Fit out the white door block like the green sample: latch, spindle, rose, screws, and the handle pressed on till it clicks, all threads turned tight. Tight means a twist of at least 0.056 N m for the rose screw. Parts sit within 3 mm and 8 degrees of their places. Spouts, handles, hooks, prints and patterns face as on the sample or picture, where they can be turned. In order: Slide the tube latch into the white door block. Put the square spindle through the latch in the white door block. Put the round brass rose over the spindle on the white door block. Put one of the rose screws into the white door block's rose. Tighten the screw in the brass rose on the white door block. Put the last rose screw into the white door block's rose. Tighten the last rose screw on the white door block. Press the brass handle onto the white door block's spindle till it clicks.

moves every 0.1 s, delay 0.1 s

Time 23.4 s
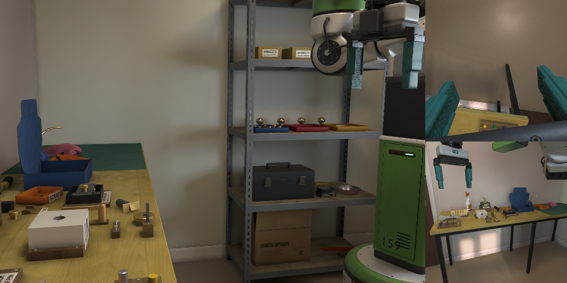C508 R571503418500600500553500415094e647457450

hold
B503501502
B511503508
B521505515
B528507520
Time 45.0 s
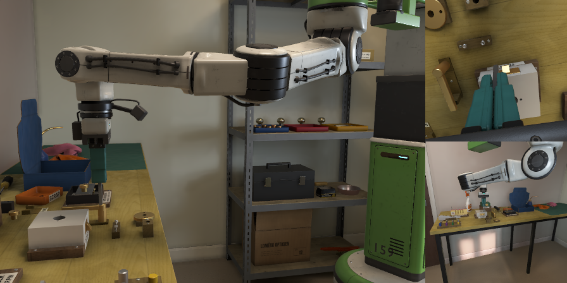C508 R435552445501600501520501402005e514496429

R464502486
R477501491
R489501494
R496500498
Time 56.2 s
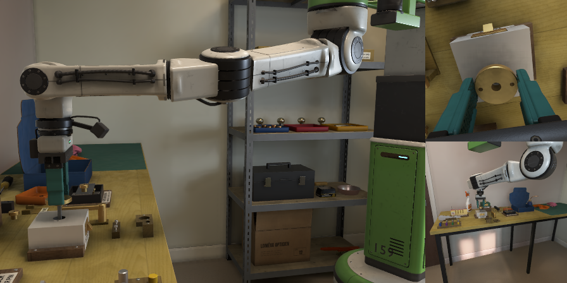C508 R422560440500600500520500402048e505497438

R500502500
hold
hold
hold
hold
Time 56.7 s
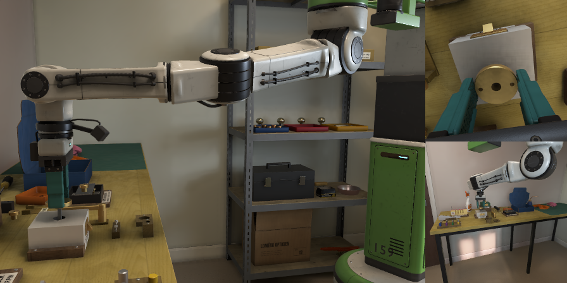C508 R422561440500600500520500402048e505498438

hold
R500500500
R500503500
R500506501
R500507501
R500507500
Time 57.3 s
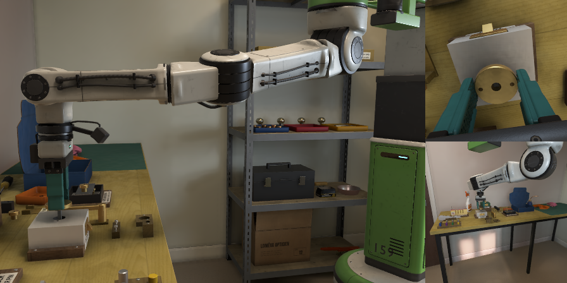C508 R422563440500600500520500402048e505499439

R500506500
R499504500
R498501502
R498499503
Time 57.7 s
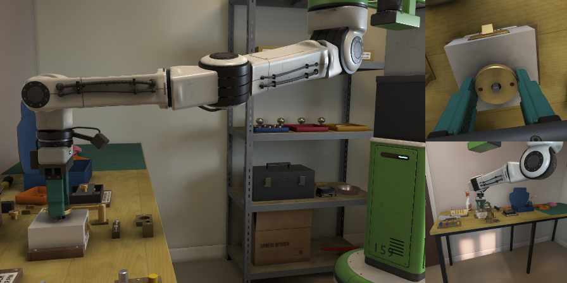C508 R422565440500600500520500402048e504500440

R498499504
hold
R499499501
R500499499
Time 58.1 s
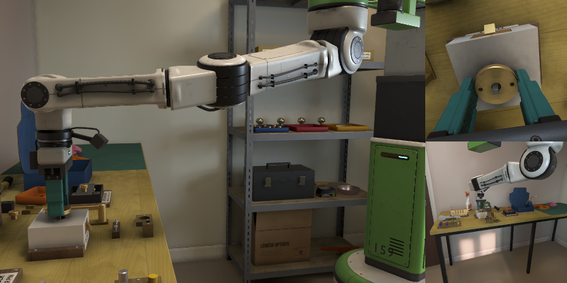C508 R422565440500600500520500402048e504500440

R500499497
R500499495
R501499495
R500499496
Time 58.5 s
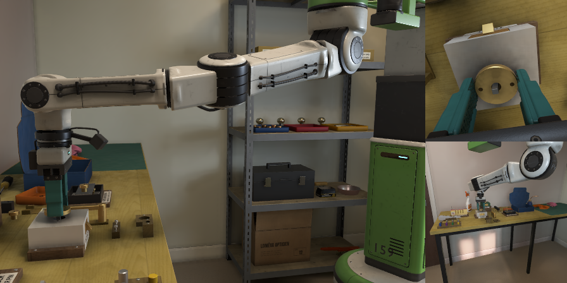C508 R422565439500600501520501402048e504500440

R499499499
R498499502
hold
R498499502
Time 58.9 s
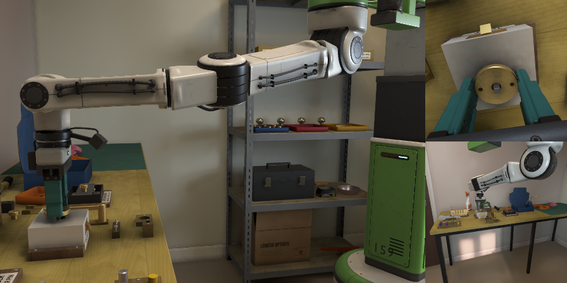C508 R422565439500600500520500402048e504499440

hold
R498499501
hold
hold
R500500501
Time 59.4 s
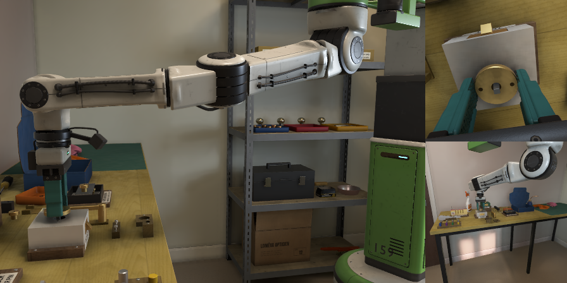C508 R422565439501600500520500402048e504499441

R501501502
R502503501
R502503500
R501503500
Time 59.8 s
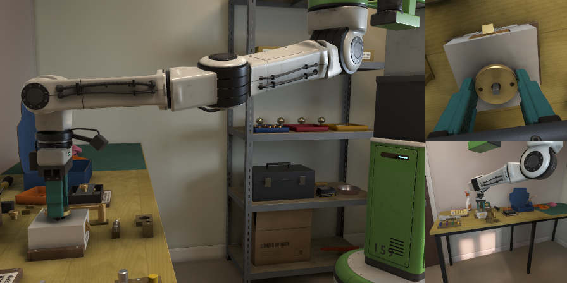C508 R422567440500600500520500402048e505500440

R500503500e498499501
R499502500e497498502
R498503500e497498503
R499503500
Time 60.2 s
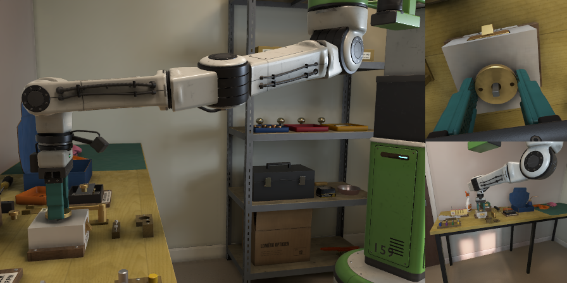C508 R422567440500600500520500402048e504500440

R500504500
R500505500
R500506500
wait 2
R501504500
R502502500
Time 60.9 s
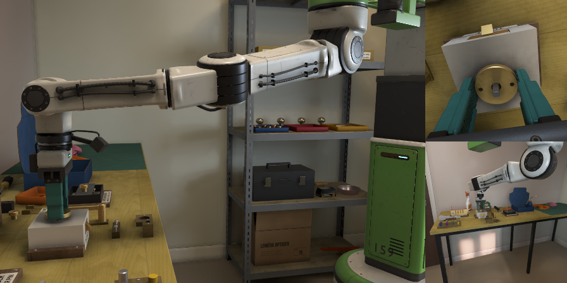C508 R422567440499600500520500402048e504499440

R503501501
hold
R499501500
R497502499
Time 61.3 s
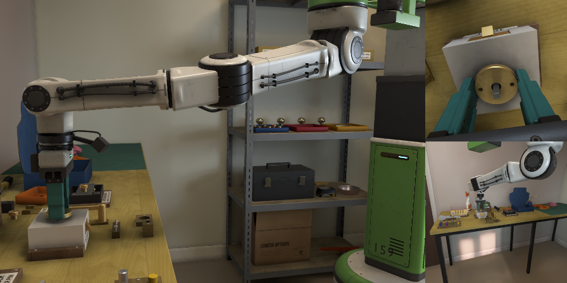C508 R422567440499600500520500402048e505500440

hold
R500504500
R500505500
R500506500
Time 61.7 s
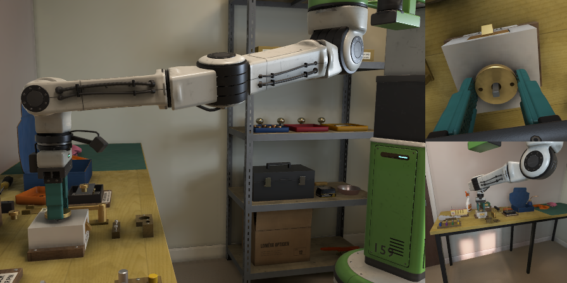C508 R422567440500600500520500402048e504500440

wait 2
R501504501
R502502501
hold
R502501501
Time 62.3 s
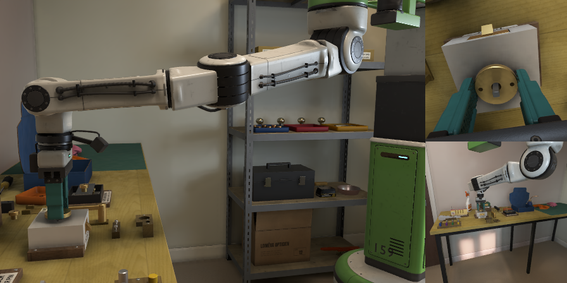C508 R422567440499600500520500402048e505500440

R500501501
R497502500
R498503500
R500504500
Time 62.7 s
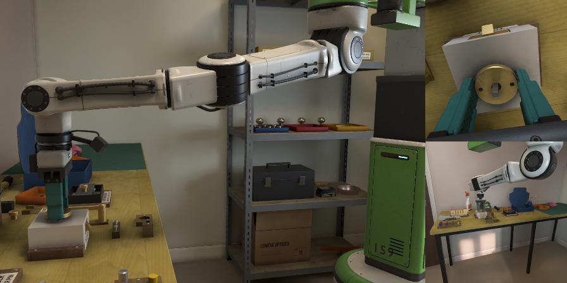C508 R422567440500600500520500402048e504499441

R501505499
R501506499
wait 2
R501504499
R502502499
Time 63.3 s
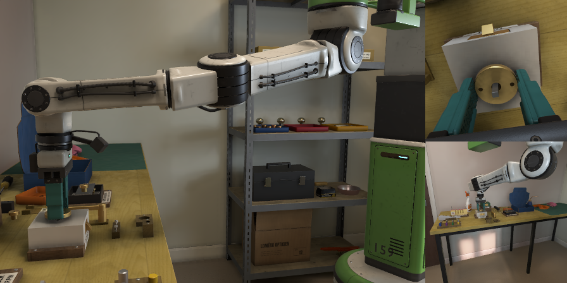C508 R422567440499600501520501402048e504500440

R503501499
hold
R500501499
R497501499
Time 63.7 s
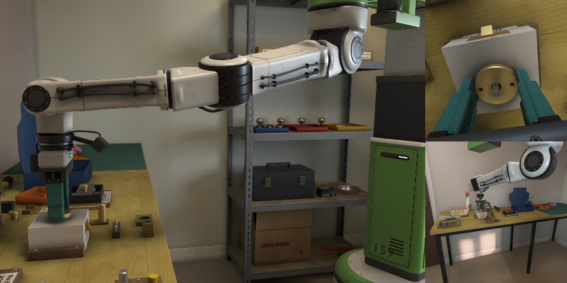C508 R422567439500600500520500402048e505500440

R497500500
R498501501
R499502501
R499503501
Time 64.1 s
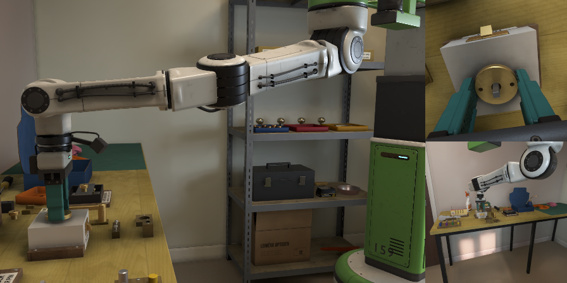C508 R422568439500600500520500402048e504500441

R499501500
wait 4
R499501500500500501512
hold
hold
hold
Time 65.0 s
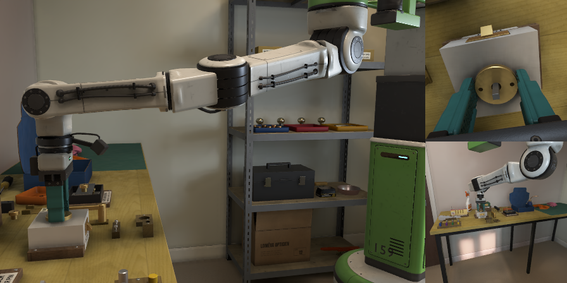C508 R422568440500600500520500402048e504500440

hold
hold
R500499501500500500500
R500495500
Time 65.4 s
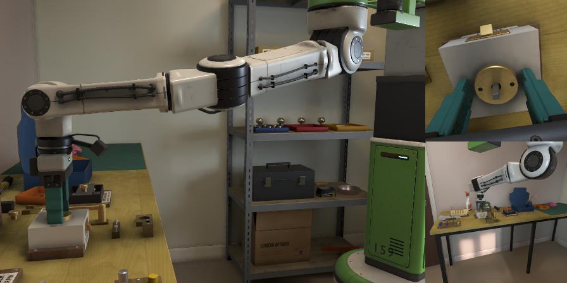C508 R422569440500600500520500402060e504501441

R500488500500500500462
R503480503500502500500
R508473509500504500500
R518476519500506500500
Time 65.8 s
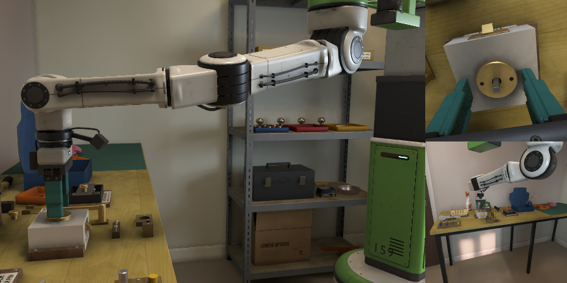C508 R423561441500600500517500401051e506498437

R529485531500507500500e523499475
R537497539501509499500
R540505541501509499500
R533518534501509499500
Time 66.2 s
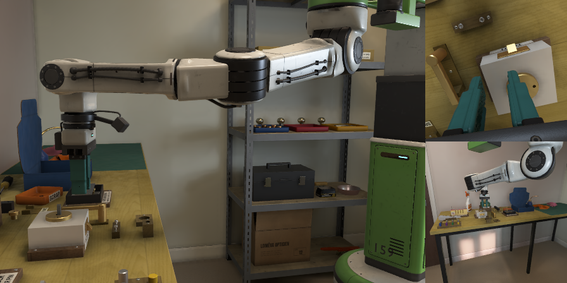C508 R435558453500600500507500400022e515500428

R522533524500509500500
R512537513500508500500e505519502
R505528506501506499500e502512503
R501515501
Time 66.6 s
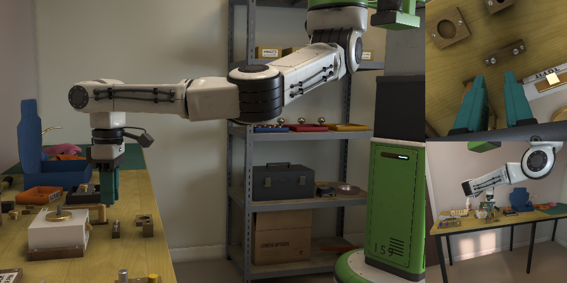C508 R443571462500600500495500400022e519507428

R500506500500501500500
hold
hold
R500501500500500500493
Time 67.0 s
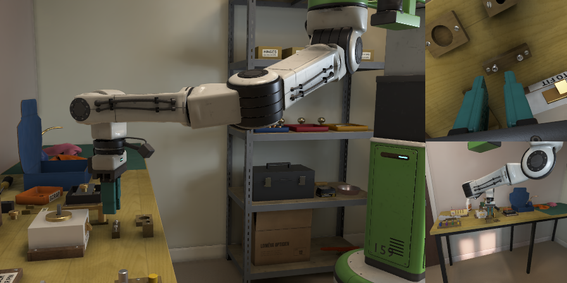C508 R443573462500600500494500400022e519508428

R500503500
R501507500
R501510500
R500511500
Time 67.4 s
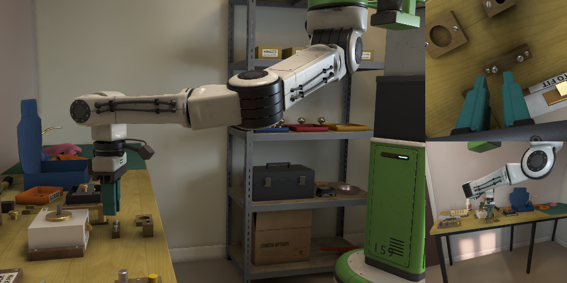C508 R443575461500600500494500400015e519510429

R500509500
R500507500
R500504500
hold
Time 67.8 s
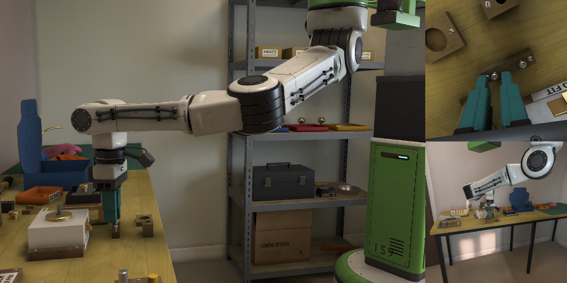C508 R443578461500600500494500400015e519511429

hold
R500500500500500500485
hold
hold
hold
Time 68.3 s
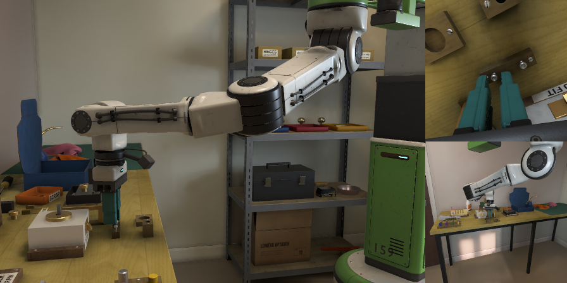C508 R443579461500600500494500400007e519511429

hold
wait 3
R500493500
R500486500
R500475500500503500500
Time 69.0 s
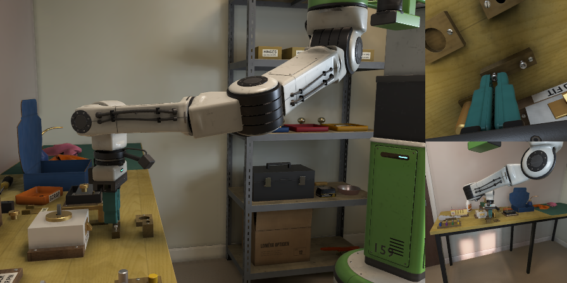C508 R443577461500600500494500400006e519510429

R498467499500507500500e497481495
R491462494500513500500e492475497
R482464487500516500500e487475502
R470476479500517500500e480480511
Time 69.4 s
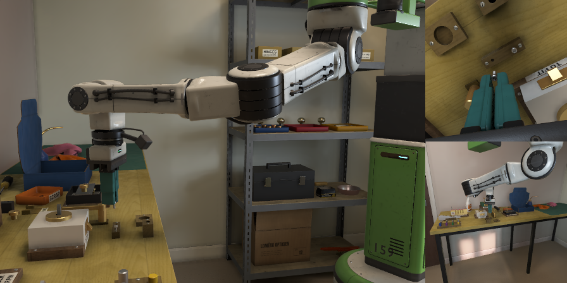C508 R441564460500600500481500402006e516502428

R462489474500517500500e476485519
R460499473500515500500e473489525
R463502474499513501500
R472502480499509501500
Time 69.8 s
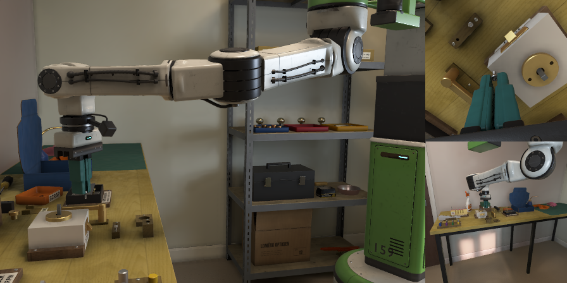C508 R424559448501600501457501410006e505496438

R482502488499506501500
R491501494
hold
R500500499500500500500
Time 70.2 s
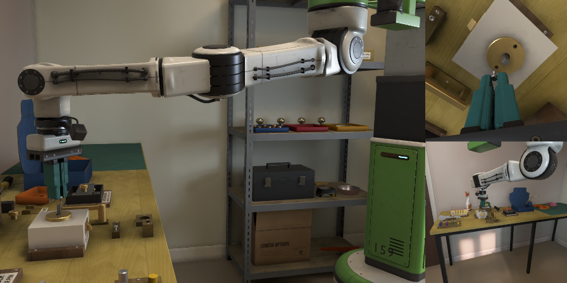C508 R419560445500600500452500412006e501495443

hold
hold
R500504501
R500508500
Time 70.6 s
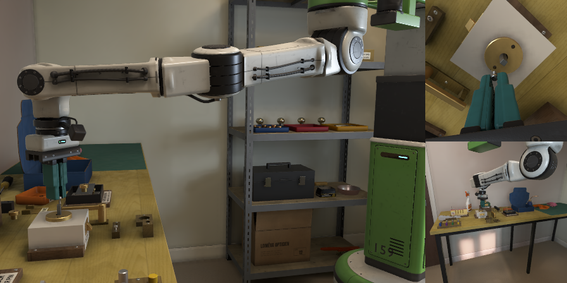C508 R419560445500600500452500412006e501496443

R500509500
R500507500
R500505500
R501504500
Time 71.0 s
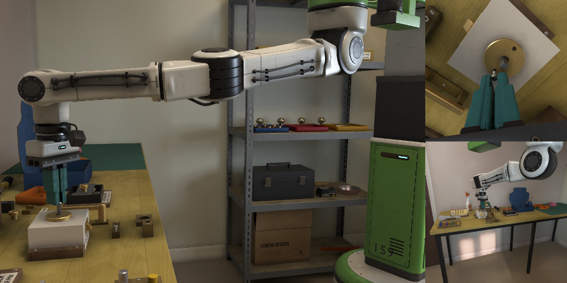C508 R419563445500600500452500412006e501497444

R501504500
R501506500
R500505500
R500504500
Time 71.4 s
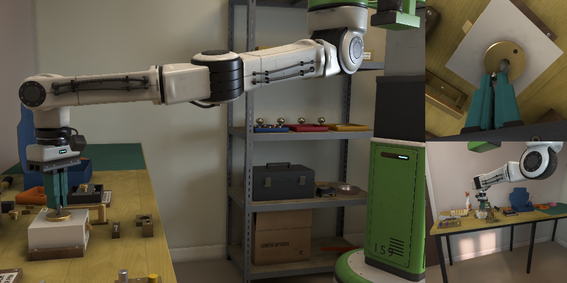C508 R419566445500600500452500412006e501498444

hold
hold
R500501500500500500510
hold
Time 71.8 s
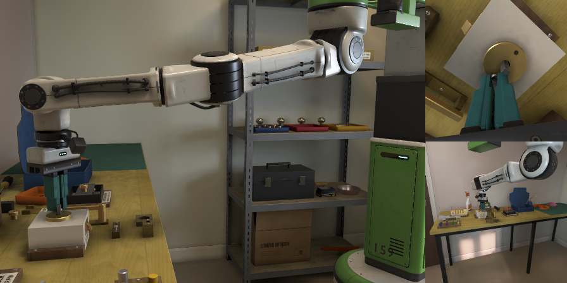C508 R419566445500600500452500412006e501498444

hold
hold
hold
hold
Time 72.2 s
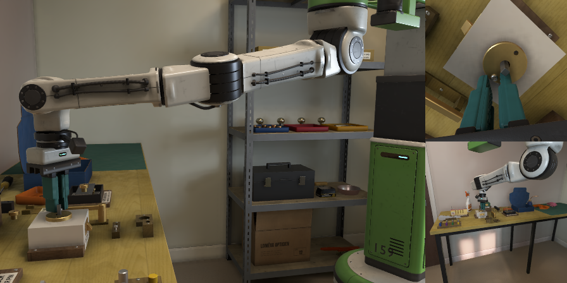C508 R419567445500600500452500412016e501499444

R497499502
R492498505
R494498511
R504498520
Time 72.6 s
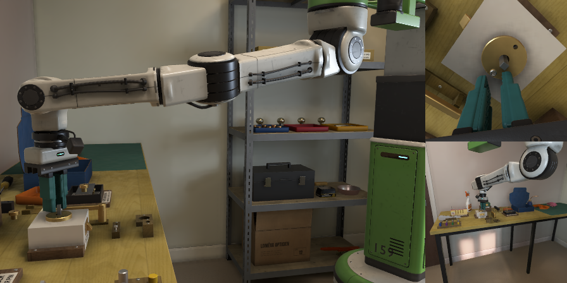C508 R417566447500600500452501412016e499498447

R512499518
R513500507
R508501496
R502501492
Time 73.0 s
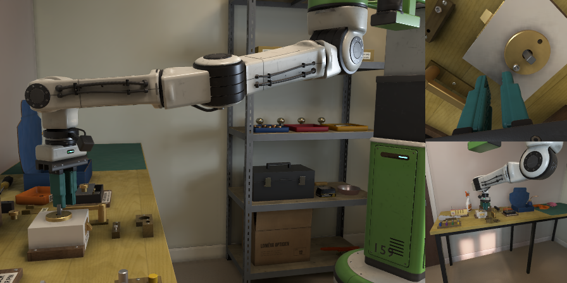C508 R421566451500600500452500412016e503500442

R504500490
R514500486e514500483
R519500487e519499478
R515500495
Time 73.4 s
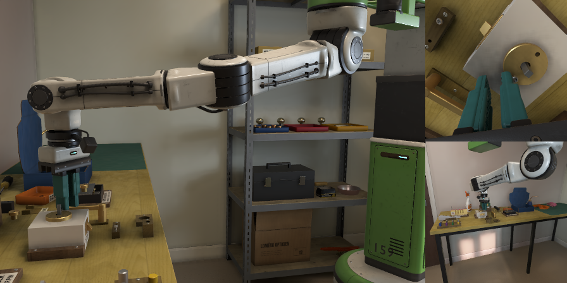C508 R425566448500600501452501412016e507500437

R500500504
R486499511
R481499510
R488499501
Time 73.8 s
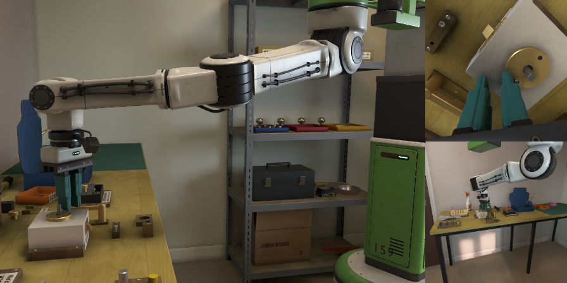C508 R421566450500600500452501412016e504499441

R501500491
R514500486
R519500486
R515500494
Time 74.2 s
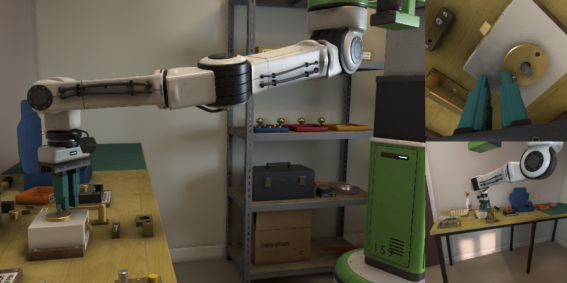C508 R426566448500600501452501412016e507500437

R501500504
R486500511
R481499509
R488499500
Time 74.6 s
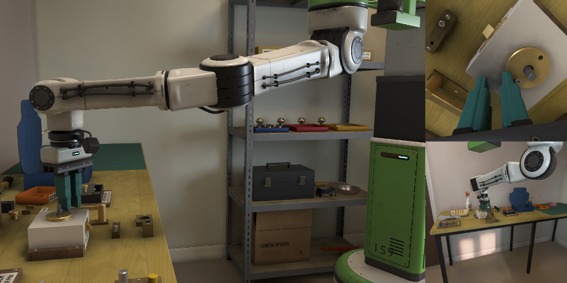C508 R421566450500600501452501412016e504500441

R501499491
R514500486
R520500486
R515500494e514499484
